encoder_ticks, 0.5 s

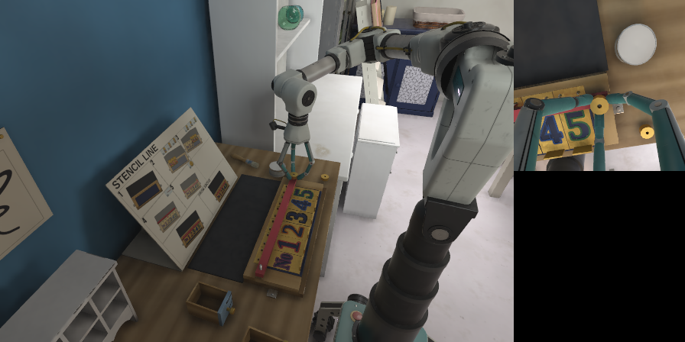R joints 72 57 -89 115 -107 81 5, 401 -192 57, 0 0 -100, -58 -82 0, 21, tips 0 -17 199, 15 9 200, -15 9 199. Torso joints 411. Base. Camera 176 634 716, 32 -73 -60, -92 -39 -2
2862,2692,1032,3351,836,2965,2101,21,0,-17,199,15,9,200,-15,9,199,411,0,0,2048

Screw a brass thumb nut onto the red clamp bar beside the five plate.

2805,2691,1100,3350,819,2995,2934,6,0,-3,194,-5,-1,193,3,-1,192,412,0,0,2048
